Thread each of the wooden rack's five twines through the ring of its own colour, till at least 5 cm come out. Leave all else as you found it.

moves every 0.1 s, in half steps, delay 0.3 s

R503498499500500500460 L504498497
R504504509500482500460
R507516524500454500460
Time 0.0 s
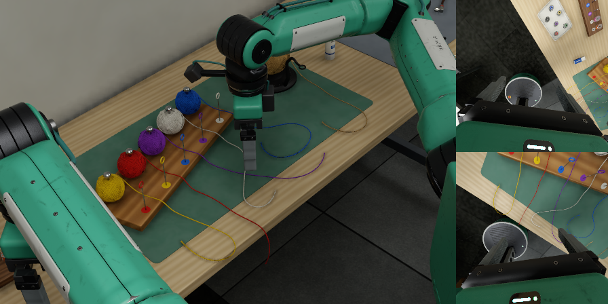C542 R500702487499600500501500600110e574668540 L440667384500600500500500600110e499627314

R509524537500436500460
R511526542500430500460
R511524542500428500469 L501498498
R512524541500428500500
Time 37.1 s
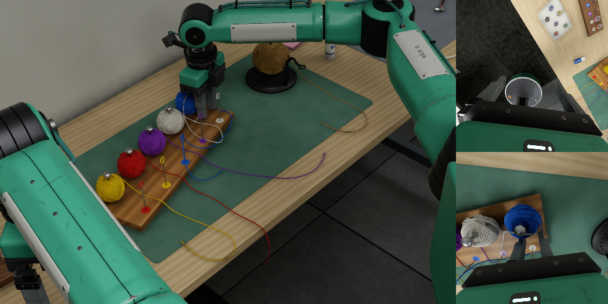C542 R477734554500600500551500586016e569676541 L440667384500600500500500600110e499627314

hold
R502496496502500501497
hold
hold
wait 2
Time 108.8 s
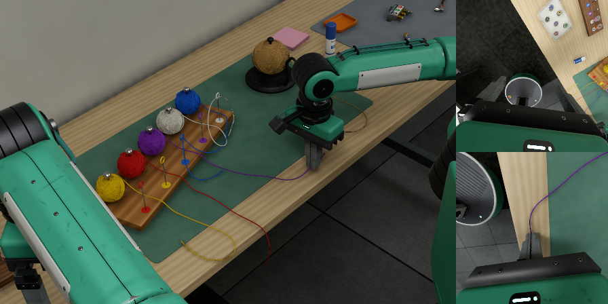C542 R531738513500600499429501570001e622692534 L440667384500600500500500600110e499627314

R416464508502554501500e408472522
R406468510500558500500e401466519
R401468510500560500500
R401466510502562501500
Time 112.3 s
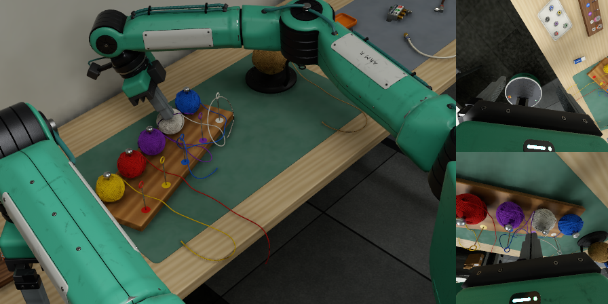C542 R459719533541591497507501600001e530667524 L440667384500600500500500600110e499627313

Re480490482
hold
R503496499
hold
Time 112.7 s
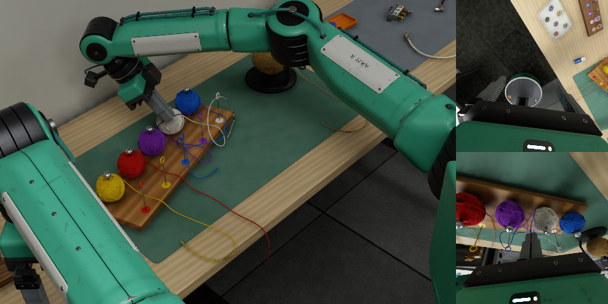C542 R460720532551586496507500600001e524664519 L440667384500600500500500600110e499627313

hold
hold
hold
hold
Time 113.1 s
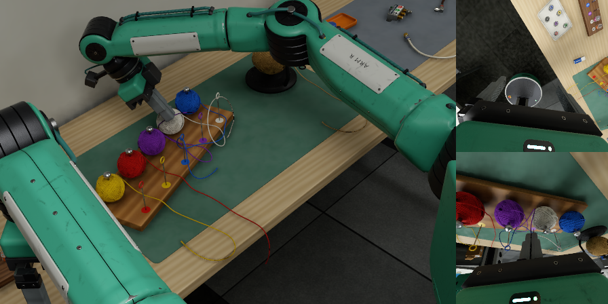C542 R460719533551586496507500600001e524664519 L440667384500600500500500600110e499627313

R506500497
R510504494
R513504493
R514500496
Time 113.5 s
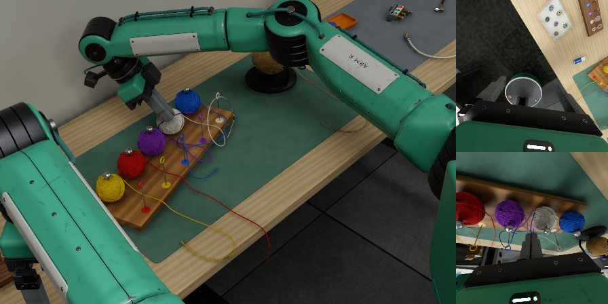C542 R460720532551586496507500600001e524664519 L440667384500600500500500600110e499627313

R514498496
R514496496
R514498496
R513498501
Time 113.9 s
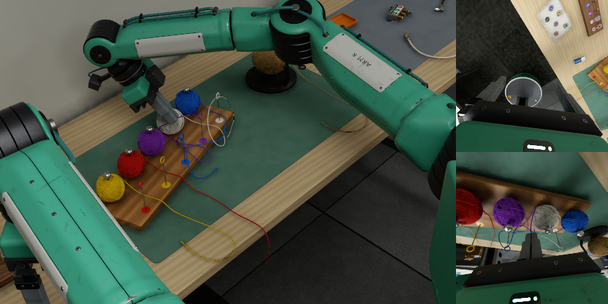C542 R462721532551586496507500600001e526664521 L440667384500600500500500600110e499627313

R509498500
hold
hold
hold
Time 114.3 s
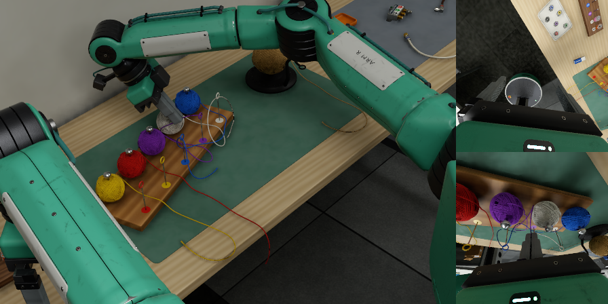C542 R464721532551586496507500600001e528664523 L440667384500600500500500600110e499627313

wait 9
R513496501500506512500
R522494501503514524500
R528490504504518530500
R526490503505520532500
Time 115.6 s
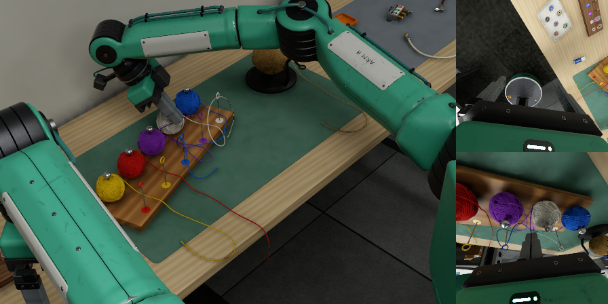C542 R464721532551586496507500600001e529664523 L440667384500600500500500600110e499627313

R524492502507522538500
R522494501508524539500
R514494499504516525500
hold
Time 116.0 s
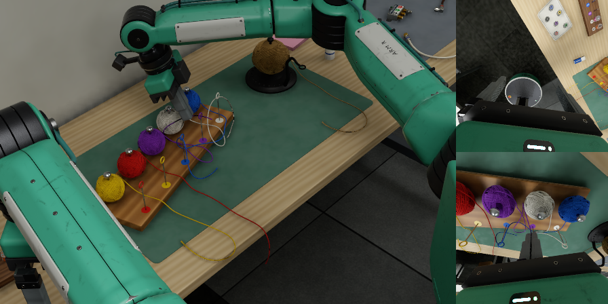C542 R470720533529595494521500598001e544665532 L440667384500600500500500600110e499627313

R501498498
hold
hold
hold
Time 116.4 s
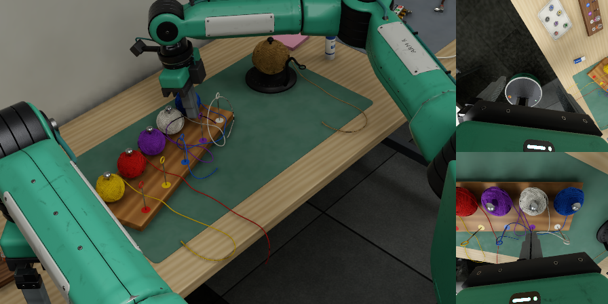C542 R472719533514599495530501595001e557668537 L440667384500600500500500600110e499627313

R503506499500500500516
R503514499500500500521
R503512499
hold
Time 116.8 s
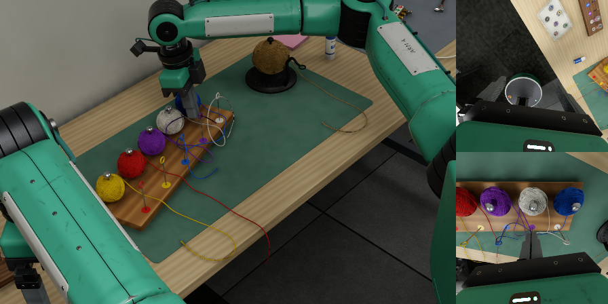C542 R472720533514599495530501595001e557668537 L440667384500600500500500600110e499627313

hold
hold
hold
R505498498502502501500
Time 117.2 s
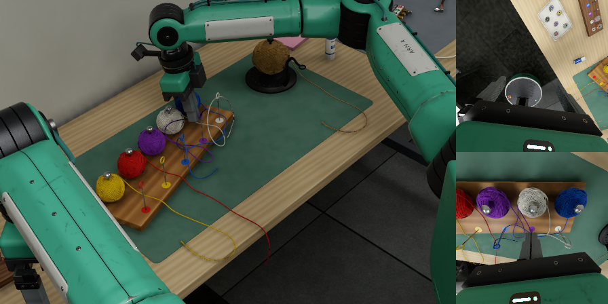C542 R472722533514599495530501595005e558669537 L440667384500600500500500600110e499627313

R521500491503508506500
R535502483506516515500
R536500483507520517500
R527500488506518515500
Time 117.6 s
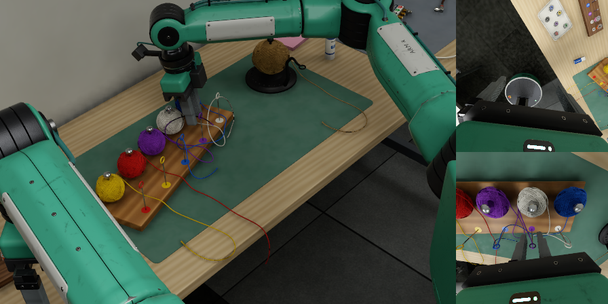C542 R473722533513599495531500595022e558669538 L440667384500600500500500600110e499627313

R513498493502512508500
R505498496
hold
R501498498500500500478
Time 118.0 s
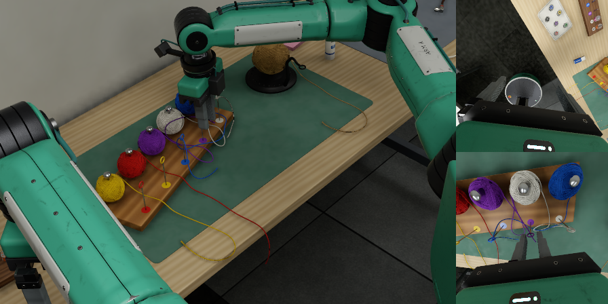C542 R479723530502600499543500590022e569673540 L440667384500600500500500600110e499627313

hold
hold
hold
hold
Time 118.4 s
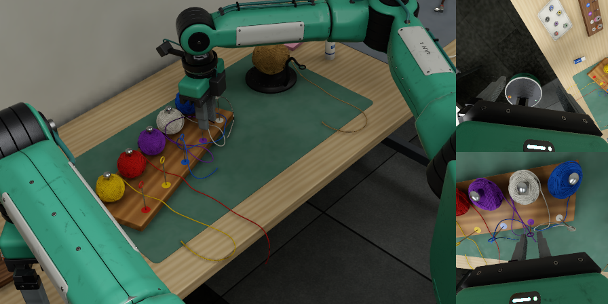C542 R479723530502600498544501590012e570674541 L440667384500600500500500600110e499627313

hold
hold
hold
hold
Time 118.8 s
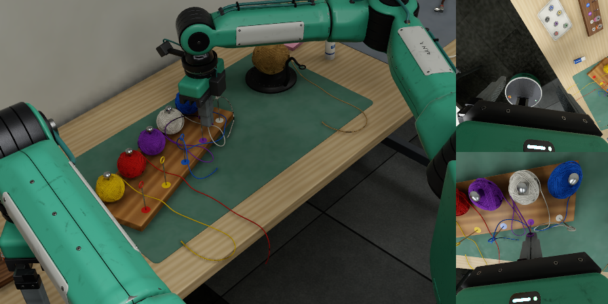C542 R479723530502600498544501590000e570674541 L440667384500600500500500600110e499627313

hold
hold
hold
hold
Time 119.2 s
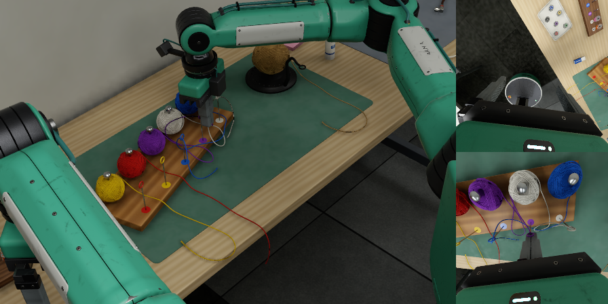C542 R479723530502600498544501590000e570674541 L440667384500600500500500600110e499627313

hold
hold
hold
hold
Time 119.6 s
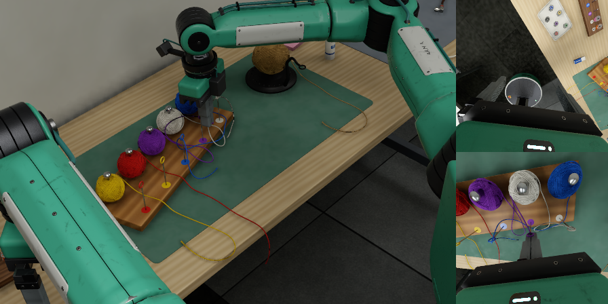C542 R479723530502600498544501590000e570674541 L440667384500600500500500600110e499627313

hold
hold
hold
hold
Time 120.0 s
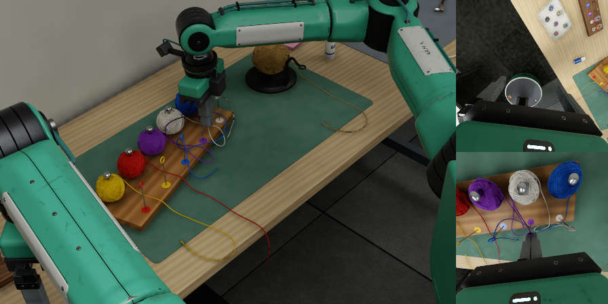C542 R479723530502600498544501590000e570674541 L440667384500600500500500600110e499627313

hold
hold
hold
hold
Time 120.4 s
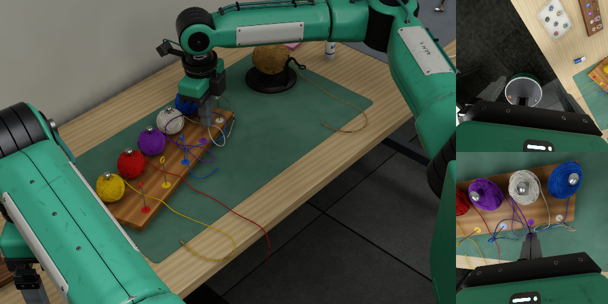C542 R479723530502600498544501590000e570674541 L440667384500600500500500600110e499627313

hold
hold
hold
hold
